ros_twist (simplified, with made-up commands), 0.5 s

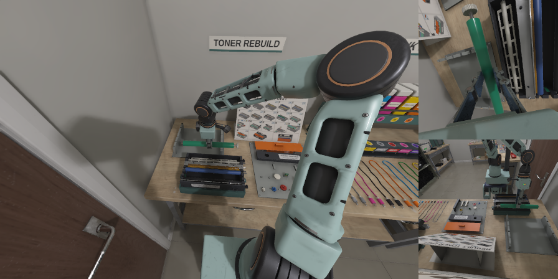R 501 179 1042, 29 -3 -96, -96 -1 -29, 29. Base. Camera 1 142 1562, 71 6 -70, 8 -100 0

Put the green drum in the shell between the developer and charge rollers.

twist: {linear: {x: -0.209, y: -0.054, z: 0.034}, angular: {x: -0.01, y: 0.03, z: 0.00}}
gripper: {position: 0.025}
cmd_vel: {linear: {x: 0.000, y: 0.000}, angular: {z: 0.000}}
